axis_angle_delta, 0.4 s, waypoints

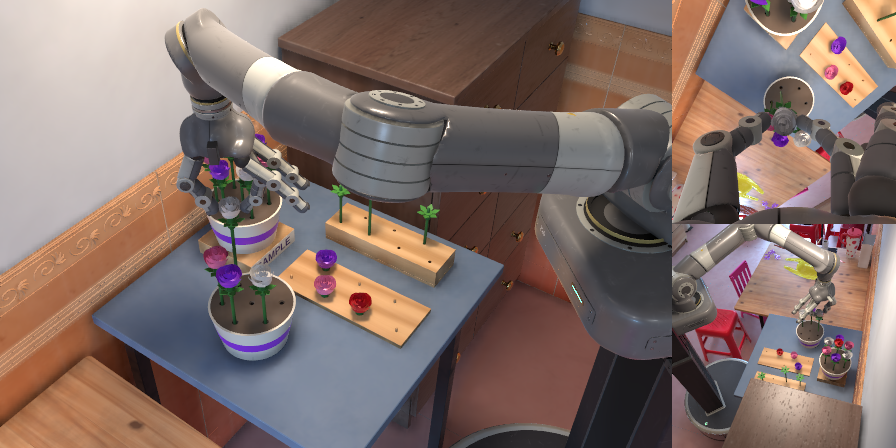R 605 -258 1057, -4 1 -100, -99 12 4, 33, tips 0 -30 176, 30 120 161, 0 27 178, -30 120 160. Base. Camera 574 713 1827, -11 -75 -65, -99 15 0

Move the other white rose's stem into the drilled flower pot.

position: 0.0 -0.2 -2.1; rotation: 0.78 0.63 0.00 0.7; gripper: 3.0; thumb: 0.0 0.2 0.0; index: 0.0 0.1 -0.1; middle: 0.0 -0.2 0.0; ring: 0.0 0.1 0.0
base: 0.0 0.0 0.0
